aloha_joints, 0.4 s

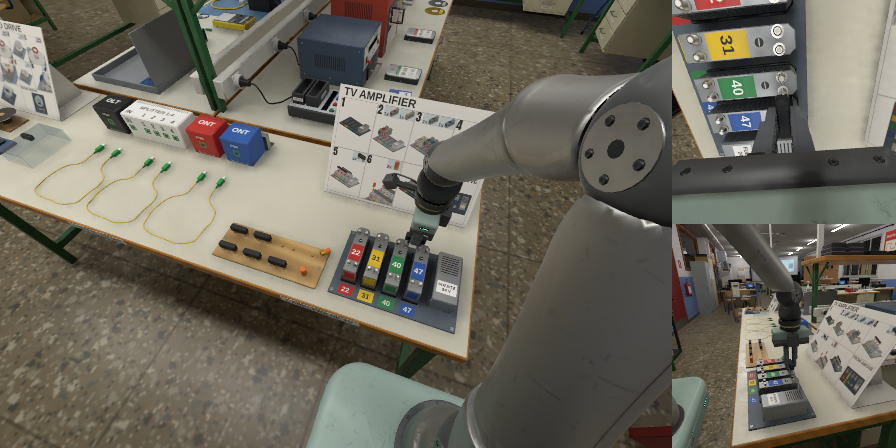R joints -16 15 1 124 0 40 108, 421 125 110, 0 1 -100, 100 -1 0, 13. Torso joints 534. Camera 2 174 676, 56 19 -81, 33 -94 0
[-0.287, 0.263, 0.026, 2.165, 0.006, 0.706, 1.889, 0.12, 0.534]

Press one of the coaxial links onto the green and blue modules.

[-0.289, 0.273, 0.024, 2.168, 0.003, 0.693, 1.891, 0.00, 0.534]
